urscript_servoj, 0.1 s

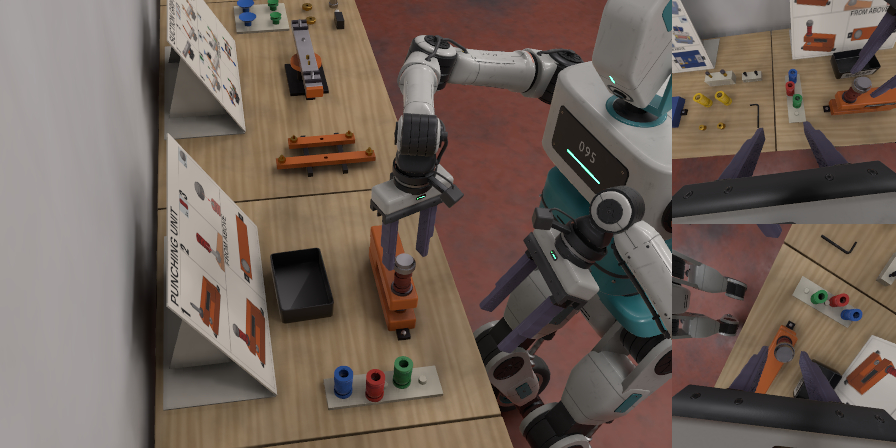R joints 107 4 -88 66 -76 100 145, 494 12 172, 0 0 -100, 99 15 0, 58. L joints 83 58 -50 133 -99 103 59, 431 219 195, 53 -9 -85, -16 -99 0, 72. Torso joints 315. Base. Camera 958 847 1146, -27 -67 -69, -93 36 1
servoj([1.8723, 0.0721, -1.5278, 1.1546, -1.3178, 1.7481, 2.5356]) # right
rq_move(140) # right
servoj([1.4534, 1.0160, -0.8760, 2.3227, -1.7202, 1.7892, 1.0355]) # left
rq_move(112) # left
set_torso([0.315])
set_base([0.000, 0.000, 0.0000])

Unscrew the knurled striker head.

servoj([1.8381, 0.0859, -1.5461, 1.1938, -1.3380, 1.7104, 2.5522]) # right
rq_move(152) # right
set_base([0.000, 0.000, 0.0002])
